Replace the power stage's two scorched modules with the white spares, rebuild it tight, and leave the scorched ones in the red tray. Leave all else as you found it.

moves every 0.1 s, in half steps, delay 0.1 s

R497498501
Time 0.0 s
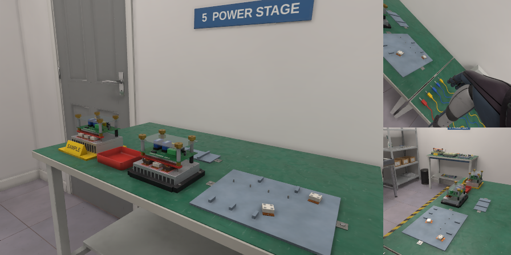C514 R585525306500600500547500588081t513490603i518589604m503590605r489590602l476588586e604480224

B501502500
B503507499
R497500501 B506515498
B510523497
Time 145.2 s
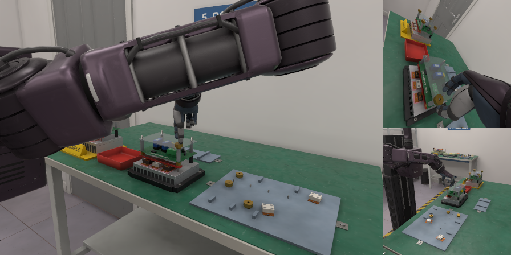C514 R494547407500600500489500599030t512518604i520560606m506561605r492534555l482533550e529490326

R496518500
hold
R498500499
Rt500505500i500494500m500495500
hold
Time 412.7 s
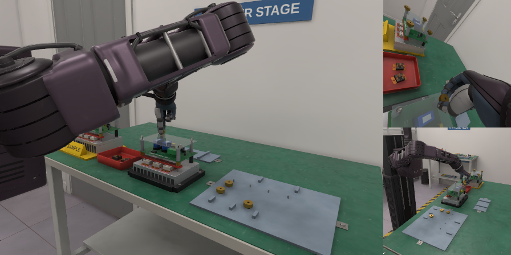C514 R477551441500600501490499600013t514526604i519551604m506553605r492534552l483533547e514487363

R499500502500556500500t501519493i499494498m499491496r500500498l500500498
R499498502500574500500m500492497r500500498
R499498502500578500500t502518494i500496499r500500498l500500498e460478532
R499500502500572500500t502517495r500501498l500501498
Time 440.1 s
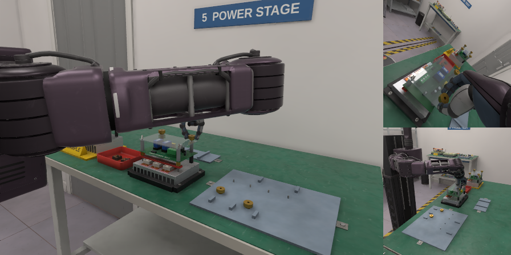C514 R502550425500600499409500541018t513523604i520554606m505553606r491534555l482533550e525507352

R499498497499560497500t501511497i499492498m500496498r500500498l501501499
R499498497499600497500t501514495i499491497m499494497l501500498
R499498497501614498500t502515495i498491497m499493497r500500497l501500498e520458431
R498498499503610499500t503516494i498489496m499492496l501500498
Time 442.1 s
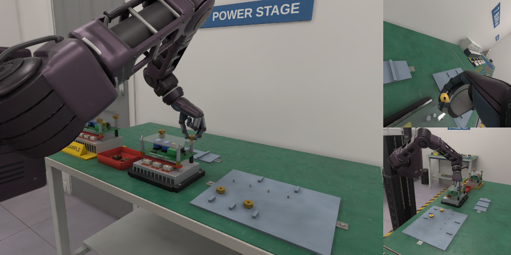C514 R502550425501600500600499490014t512525604i520552606m505551605r492536547l482535543e497473371

R497498501500502500500t501505499i499497499m500499499
R497498501500500500500t500499500i500501500m500501500
R497498501500466500500t500497500i500503500m500503500e510488483
R500498500500420500500t501496500i500504500m500504500
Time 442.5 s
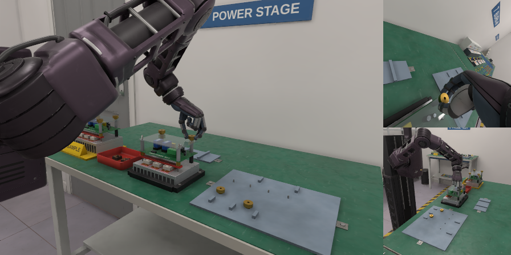C514 R502550425500600500600500491017t512524604i520554606m505552605r492536547l482535543e497473371

R498498499497386501500e568498429
R497500498497378501500t500499500i500504500m500503500r500500501l500500501e599534412
R497500498500376500500r500500503l500500502e607562405
R498500499502378501500i500501500r500499503l500499502e593566406
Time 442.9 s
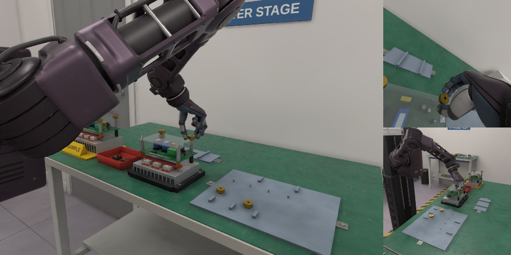C514 R501550425500600499580500561024t512521604i520558606m505557605r492536548l482535543e508473360

R498498499502382501500t500499501m501501501r500498505l500498505e573562415
R498500499500392500500l500499503
R498500499500398500500r500500503l500500503
R499500502500402500500r500500503l501500502e528552472
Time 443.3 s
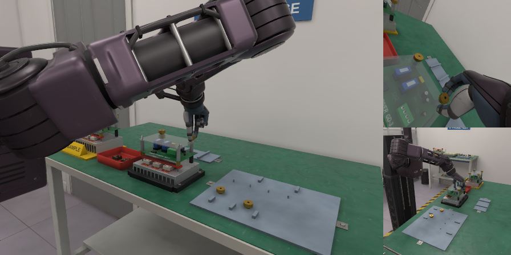C514 R502550424501600499515501599026t512520605i520558606m506558606r492534553l482533548e523484344

R501498503502406501500e530580485
R500500500500402500500e526602504
R500500500500396500500l500500501
R498500499500386500500t500507500i500494500m500494500
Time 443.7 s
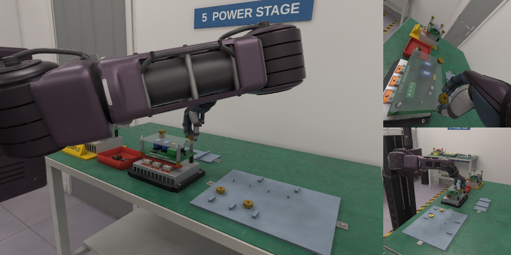C514 R502550425501600500459501591026t512520605i520558606m506558606r492534555l482533549e528498341

R496500500500380500500
R494498499500400500500t500502499i500498499m500499499e473516570
R496498500500442500500t501505498i499497499m500498498r500500499l500500499
R498498499501504498500t500504499m500498499r499500500l500499500e500484496
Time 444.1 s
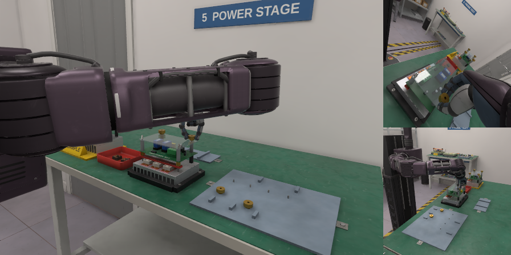C514 R502550425500600500406500535018t513524605i520554605m506554605r492534555l482533550e525508352

R498500499501564498500t500510498i499495499m499495499r500500499l500500499e521484449
R498498499501602498500t501516496i499492498m499493498r500500498l500500498
R498498499500614500500t502521493i499490497m499489496l501500498
R497498501500608500500t503521492i498489496r500500498l501501498
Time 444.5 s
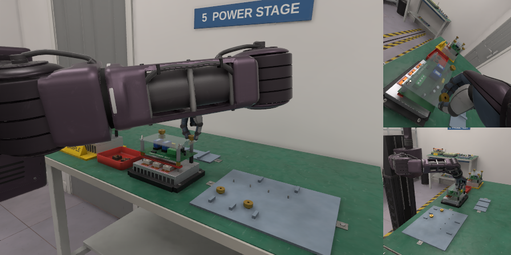C514 R502550425501600500423501564015t512526604i520553605m505554605r492534554l482533549e528504346

R497498501502602501500t502519493i498490497r500500498l501501498e495438474
R497498501502598501500t502518494i498491497m500490496r500500498
R498500499500600500500t502517494m500491496r500500498l500500498e491474507
R497500501500606500500t501516495i499492498m500492497r500500498l500500498
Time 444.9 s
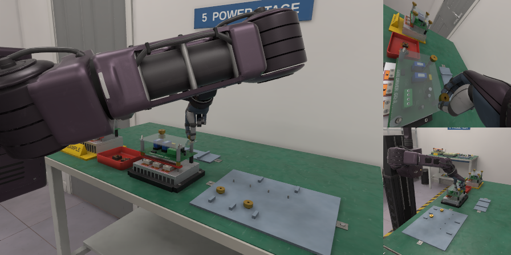C514 R501550425500600499490501599014t513526605i520552605m505553605r492534551l483534546e527494340

R499498502503616499500t501513496i499493498m500493497r500500498
R499498502503620499500t501512496i499494498r500500498l500500498e462466568
R497500501500624500500t501511497m500494498r500501498e435434587
R497500501500624500500t501510497i499495499l500501499e409414595
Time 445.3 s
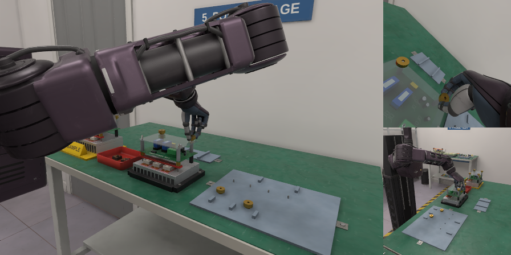C514 R501550425500600500562500578014t512526605i520552605m505553605r492534549l482534544e524490348

R498498499501624498500t502511497e386410595
R501498498501626498500m500493498r499501499e379432591
R498498499501604498500t501506499i499497499m500496499r500501500e400460571
R498498499501562498500t499501500i500500499m499500500r500499500
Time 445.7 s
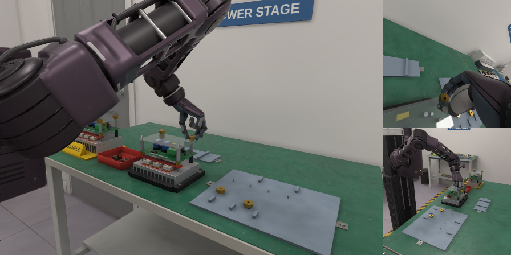C514 R502550425500600500600500507015t513525605i520552606m506553605r492535548l482535543e504474366

R498498499500502500500t499499500i500502500m500502500r500499500l500499500
R499500497500440500500t500497500i500504500m500504500e524486468
R498500499499398502500t500495499i500506500m500506499r500500501l500500501
R497500498499378502500t500496499m500503500l500500501e588518417
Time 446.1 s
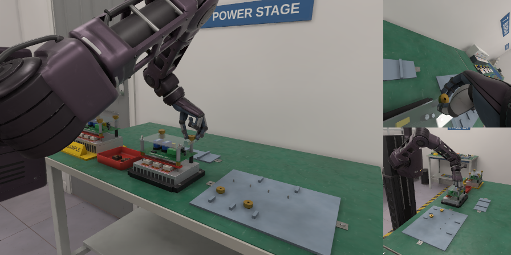C514 R502550425501600500599499515021t512522605i520555605m505556606r492534548l482534543e499472369

R497498498499376502500t500498499i500502500r500500504l500499504e612556406
R498500499500376500500
R500498500503380499500t500501500e581564411
R496498500502386501500r500500502
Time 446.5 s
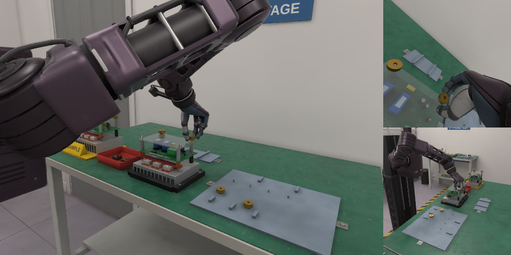C514 R502551425500600499556501583026t512519604i520558605m505558605r492534552l482533547e516478352

R497498498500392500500l501500501
R497498501500398500500r500500502l501500501e529544466
R498498503502404501500l500500501e531572479
R500498504502406501500r500500502l500500502e530600497
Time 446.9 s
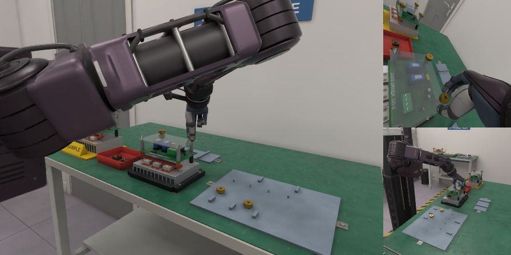C514 R501550425501600499488501599026t512520604i520558605m505558605r492534554l482533548e525487342

R500500500502398501500
R499500497500390500500t500504500i500495500m500494500
R497500498500382500500
R495500501500388500500t500504500i500495500m500495500
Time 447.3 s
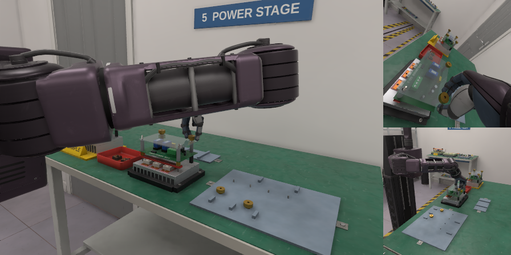C514 R502550425501600499428501569021t512522604i520556605m505555606r492534555l482533550e528503344

R496500500502424501500t500503500i499500500m500500499e477508558
R497498498500476500500t500502500i499499500m500499499
R499498497501542498500t501507498i499495499m500495498r500500499l500500499
R499498497499590497500t502514495i499491497m499491497r500500497l500500498
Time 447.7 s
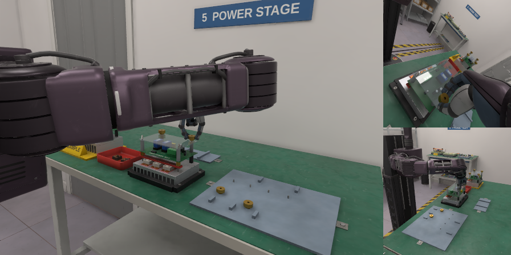C514 R502550425500600500406500533018t512524604i520555606m505554605r492534555l482533550e525507354

R499498497501612498500t502517494i499490497m499491497l501500498
R498498499501612498500t503517494i499489496m499490496r500500498l501501498e511448442
R497498498503606499500i498489496m500490496r500500498l501501498
R496498500502598501500r500500498l500500498
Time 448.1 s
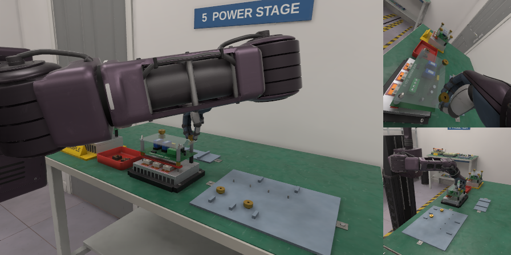C514 R502551425501600499453502588013t512526604i521553605m504551605r492534552l483533547e528501342

R497498498502598501500r500500498l500500498e491464499
R497498498503604499500m500491496r500500498l500500498e491484515
R496498500503610499500
R496498500503618499500r500501498l500501498e471476562
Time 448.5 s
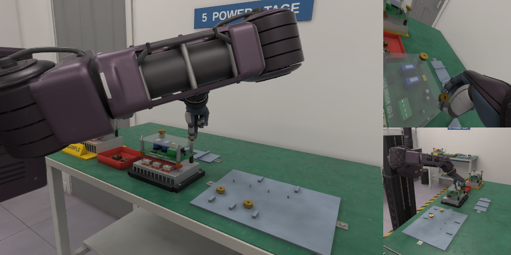C514 R502551425500600499519501598013t512526604i520553605m505551605r492534550l482534545e527493341

R496498500501622498500e447446582
R495498501501624498500e416416595
R496498500499626497500r499501499l500501499e391404598
R497496501499626497500e379418595
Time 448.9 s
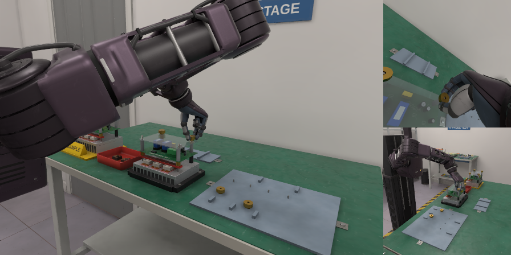C514 R502551425499600500584501554013t511526604i520552605m505551605r492535548l482535543e518484355

R497496501500618496500e386446583
R497496501502578497500e423474552
R497496501501534498500
hold
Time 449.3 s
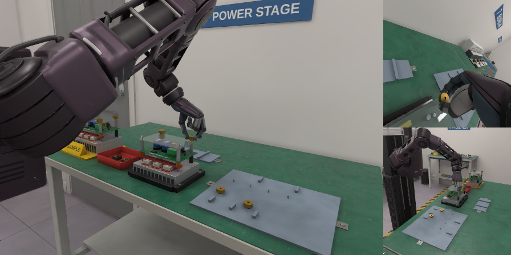C514 R502551425500600500600500494013t511526604i520553605m505551605r491535547l482535543e498473371

hold
R497498501501500498500
hold
R498496499501502498500t502509497i499495498m500496498
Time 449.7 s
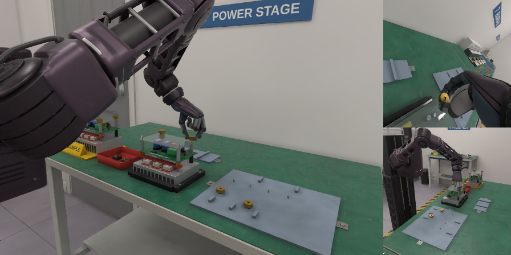C514 R502551425500600500600500491013t511526604i520552605m505551605r491535547l482535543e497473371

R497496501500504500500t500499500i500499500m500499500
R499498502500478500500t500498500i500502500m500502500
R499498502500432500500t500497500i500504500m500504500
R498498499500396500500t500497500i500504500m500504500
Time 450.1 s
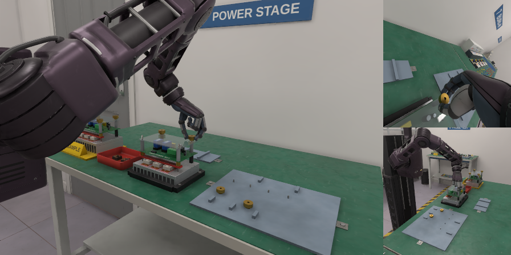C514 R502551425500600500600500500018t511523604i520554605m505553605r491535547l482535543e497473371

R497500498499380502500e588520417
R497500498499376502500m500503500r500500501l500500501e609554406
R499500497500376500500t501500500r500499504e601566404
R499498497501382498500t501500500i500501500r500499503l501498504e580566412
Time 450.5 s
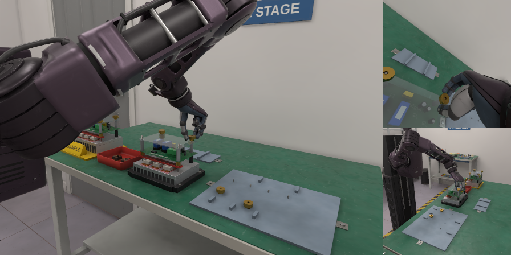C514 R501550425500600499570501571024t511521604i520557605m505557605r491535548l482535543e512476356

R498500499500388500500r500498503l500499503
R498500499499396502500r500499504l500499504
R499500502499402502500t501499501l500499503
R498498503502406501500r500501503e529570482
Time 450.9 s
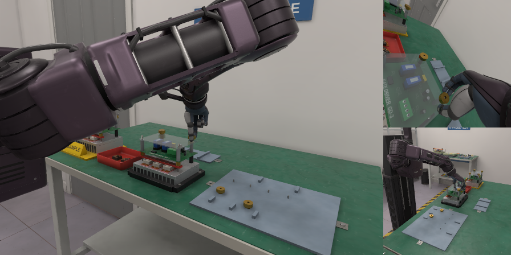C514 R502550425501600499503501600025t512521604i520558605m505558605r491533553l482534548e524486343

R499500502502404501500r500500502l501499502e529600498
R501502498500396500500r500500501
R499500497500388500500t500506500i500496500m500495500
R496498500500382500500
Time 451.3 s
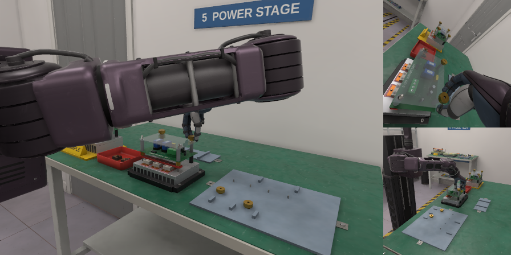C514 R502550425501600499441501581025t512520605i520558605m505558605r492534555l482532550e529501342

R495500501500390500500t500506500i500496500m500495500e473532577
R496500500500428500500t500502500i500499500m500499500e477508554
R497500498500482500500t500508497i500497499m500497498r500500499l500501499
R498500496501548498500t500517494i499494498m500494497r500500497l500500498
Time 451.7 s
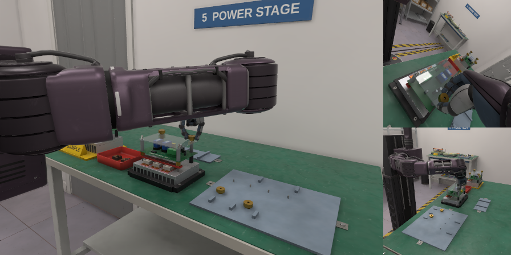C514 R502550425500600500406500533017t513524605i520554605m505554605r492534555l482532550e525507354

R498500499501594498500i499494498
R498498499501612498500t501514496l501500498e521458429
R497498501500610500500t502515495i499494498m499491497r500500498l501501498
R497498501502604501500t502517494i499492498r500500498
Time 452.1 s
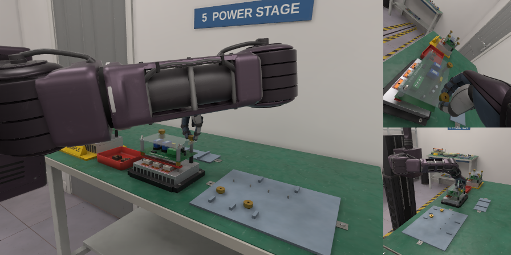C514 R502551425501600499439501580014t512527604i520553605m505554605r492533553l483533547e528503344

R497498501502600501500t502519493m499490496r500500498l500500498
R497498501502598501500m500490496r500500498l500500498e490464501
R497498501500604500500i498492497r500500498e491488520
R499498502500612500500r500501498l500501498
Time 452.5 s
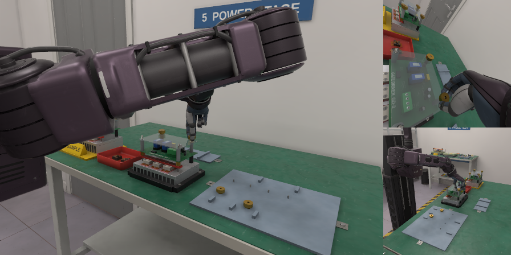C514 R502551424500600499502501600013t512527604i520553605m505553605r492533550l482533545e527493340

R499498502503618499500e470476563
R496498502501622498500e444442583
R497498501501624498500e415414594
R499498502500624500500r500501499l500501499e389406597
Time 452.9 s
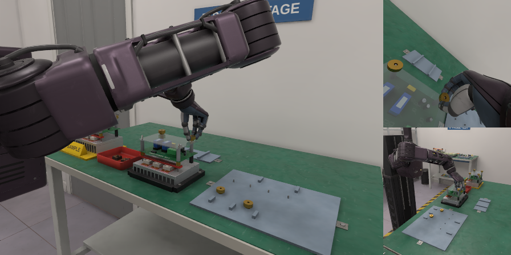C514 R501551425500600499573500569013t512527604i520553605m505553605r492534548l482534543e522488351

R500498500501624498500e381422592
R500498500501614498500t502513496i499494499m500494498e390452579
R500498500501576498500t501504499i500498500m500498500l500499500
R500498500500524500500t500499500i500501500m500501500r500499501l500499501
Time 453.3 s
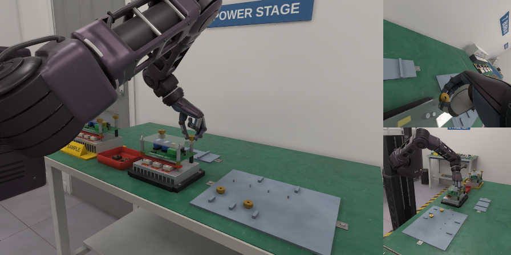C514 R501551425501600500600499497014t512526604i520553605m505553605r492535547l482535543e500473369

R501498498500458500500t500497500i500504500m500503500e514486476
R499498497500408500500t501497500i500505500m500504500
R497500498499382502500i500502500m500503500e579506421
R497500498499376502500e606544407
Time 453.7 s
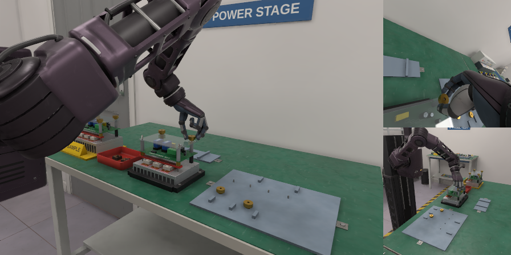C514 R502550425501600500596499528022t512522605i520557605m505557605r492534548l482534544e500471367

R498500499499374502500t500499500r500500501l500500501e606564403
R498500499500376500500i500501500r500500503e590568407
R496498500502382501500m500501500l501499504
R496498500502390501500t500499500i500502500l500500503
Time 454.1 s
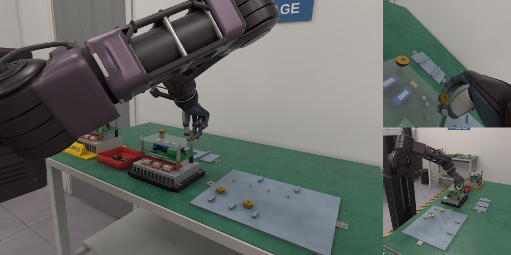C514 R502551425500600499553501585023t512521605i520556605m505558605r492534550l481534544e519481350

R497498501502398501500r500500502l500500502
R499498502502402501500l500500501e531564474
R499498502502406501500r500500502l500500501e532592489
R500500500500400500500l500500501e525606505
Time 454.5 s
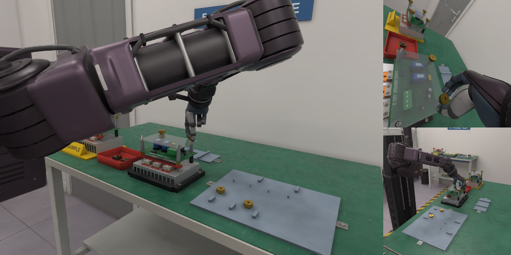C514 R501550425500600499486501599025t512521604i520558605m505558605r492534552l482534547e526489341

R498500499500392500500t501504500i500498500m500497500r500500503l501499502
R497500501500384500500t501505500i500496500m500495500
R496500500502380501500t500505500e475536574
R496500500502412501500t500504500i500496500m500496500e475510562
